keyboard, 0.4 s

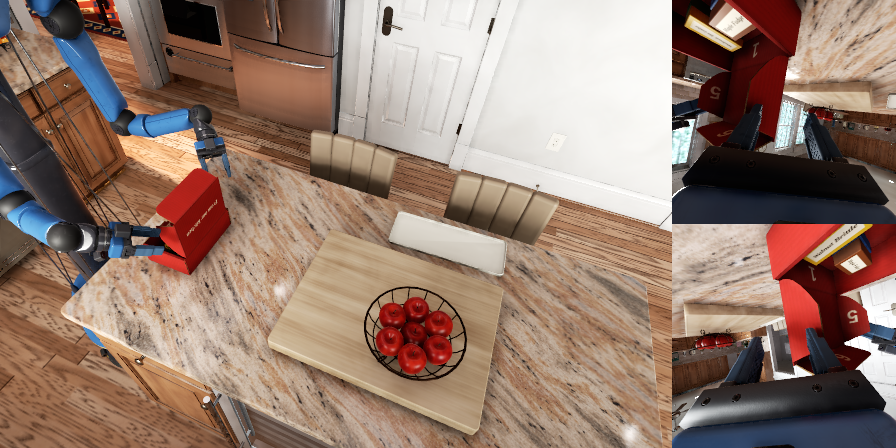R -477 929 746, 81 48 35, -39 -1 92, 60. L -359 930 1037, 33 48 -81, 92 1 38, 60. Base. Camera 1123, 3 75 67, 100 -4 0

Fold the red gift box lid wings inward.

R> d21 r1 w22 q32 l1 L> a1 r1 s30 e32 l1
